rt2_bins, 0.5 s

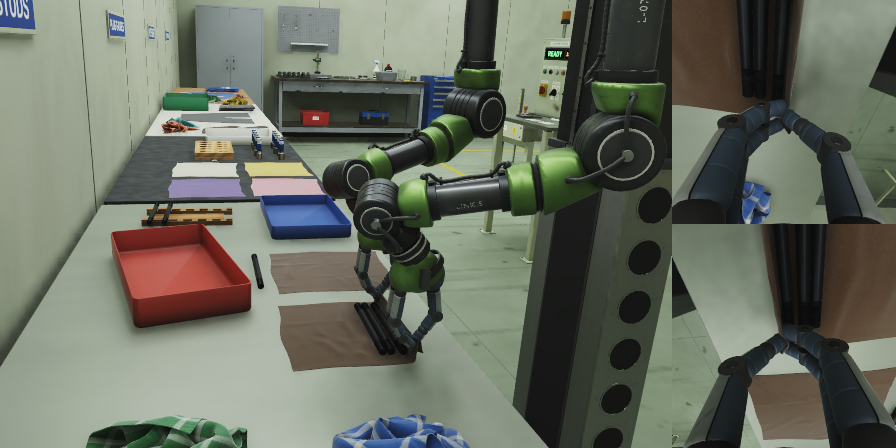R 282 -106 861, 0 0 -100, 100 -1 0, 0, tips 0 -5 146, 12 5 147, -12 6 147. L 280 98 860, -1 0 -100, -100 0 1, 0, tips 0 6 146, 12 -6 147, -12 -6 147. Base. Camera 609 937 1316, -21 -93 -29, -98 21 4

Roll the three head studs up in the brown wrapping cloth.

0 140 127 125 128 128 128 255 128 128 128 128 128 128 128 128 128 140 128 125 128 128 128 255 128 128 128 128 128 128 128 128 128 128 128 128
